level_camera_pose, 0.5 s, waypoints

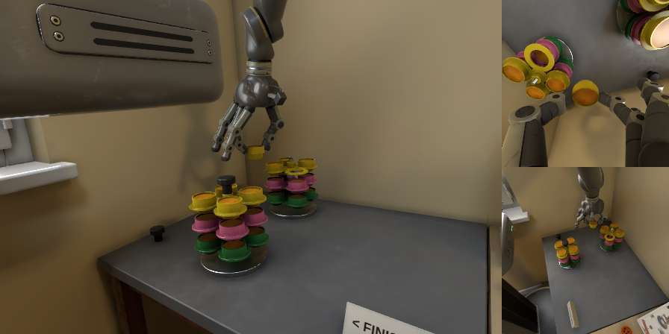R 2 109 765, -12 97 23, -88 0 -47, 43, tips 0 -34 176, 30 95 176, 0 32 177, -30 95 176. Camera 324, -2 22 98, 100 8 0
R501527441488597523412500453043t500500500i500500500m500500500r500500500

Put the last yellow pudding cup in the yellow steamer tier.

R525531445496597525401500484028t500510498i500501500m500485496
